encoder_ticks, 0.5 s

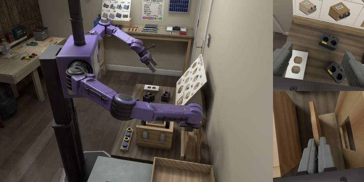R joints 85 48 78 64 103 73 -92, 625 -280 144, 11 49 -87, 97 -23 0, 8. L joints 124 82 46 131 42 58 34, 507 278 237, 63 -13 -77, -21 -98 0, 94. Torso joints 825. Base. Camera 300 -1140 934, 5 84 -54, 100 -5 1
3014,2592,2932,2776,3224,2878,996,8,3461,2977,2574,3539,2524,2704,2432,94,825,0,0,2048

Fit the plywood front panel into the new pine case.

3149,2633,2926,2852,3182,2991,1043,0,3461,2978,2574,3540,2524,2704,2431,94,825,0,0,2048
